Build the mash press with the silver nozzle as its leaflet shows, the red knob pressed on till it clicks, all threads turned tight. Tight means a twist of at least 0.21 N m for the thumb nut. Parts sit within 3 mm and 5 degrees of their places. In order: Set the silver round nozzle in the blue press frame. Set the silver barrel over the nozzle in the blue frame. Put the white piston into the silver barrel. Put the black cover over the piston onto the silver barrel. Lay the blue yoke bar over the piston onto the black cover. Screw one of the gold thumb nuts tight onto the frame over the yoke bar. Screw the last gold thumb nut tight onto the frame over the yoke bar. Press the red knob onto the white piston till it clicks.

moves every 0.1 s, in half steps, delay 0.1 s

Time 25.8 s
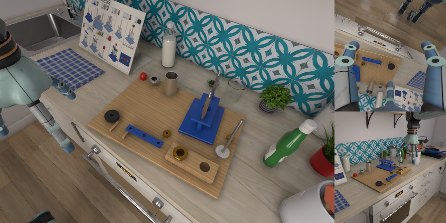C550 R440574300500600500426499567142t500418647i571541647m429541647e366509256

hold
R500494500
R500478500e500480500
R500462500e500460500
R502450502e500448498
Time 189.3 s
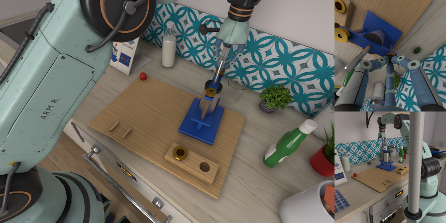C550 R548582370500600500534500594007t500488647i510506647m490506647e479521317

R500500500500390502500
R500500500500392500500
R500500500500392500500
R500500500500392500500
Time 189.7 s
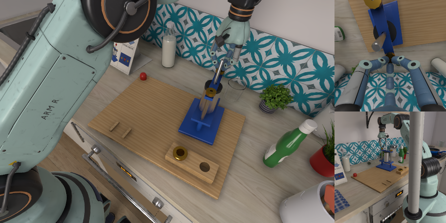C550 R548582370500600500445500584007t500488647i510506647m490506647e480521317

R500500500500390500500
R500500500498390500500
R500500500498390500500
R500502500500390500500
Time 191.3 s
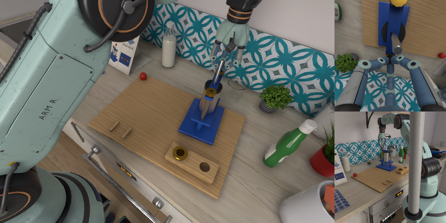C550 R548583370501600500440500580006t500488646i510504646m491506646e479521317

R502512500500606500500t500500501i500503501
R502512500500606502500
R502512502500606502500i501502501m499499501
R502512502500606500500i501502501
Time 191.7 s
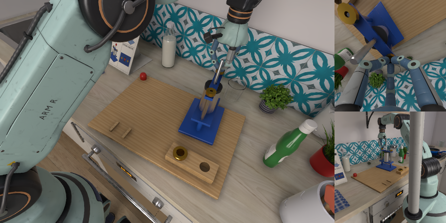C550 R548583370500600500513500599006t500490646i510505646m491507646e479521317

R502512502500606500500t500498501m498498501
R502512500500606500500i501503501
R502512500500606500500
R502512500500604500500m497498501
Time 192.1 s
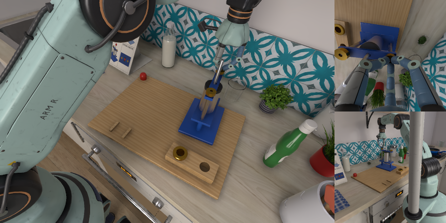C550 R548583370500600500579500561006t500490646i510505646m491507646e479521317

R502512500500604500500
R502512500500576500500t500497501m497497501
R502512500500534500500
Rm496498501
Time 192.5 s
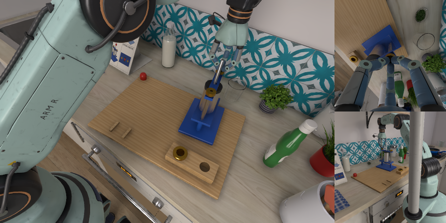C550 R548583370500600500600500504006t500489646i510505646m491506646e480521318

Rt500497502i501504502
Rt500494502i503505502m493500502
R500506500t500480501i515512501m482507501
R500496500t500476501i518514501m479510501
R502494500500468500500i519514500m480511500
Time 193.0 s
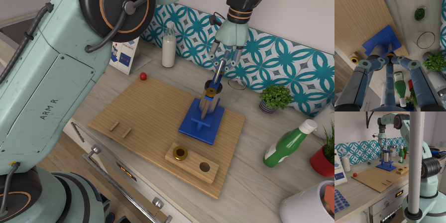C550 R548583370500600500600500504013t500484647i512507646m487505646e479521317

R502494500500422500500t500498500i507503500m493505500
R500498500500398502500t500505500i499497500m503501500
R500500500500392502500i496495500m506499500
R500508500500424500500m505499500
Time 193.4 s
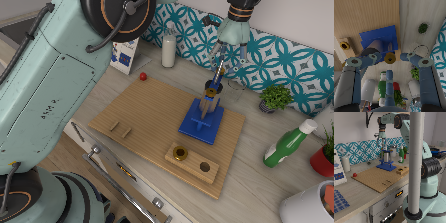C550 R548582370500600500587500550047t500470647i527517647m471515647e480521317

R500516500500468500500
R498518500
R500516500
R500510500
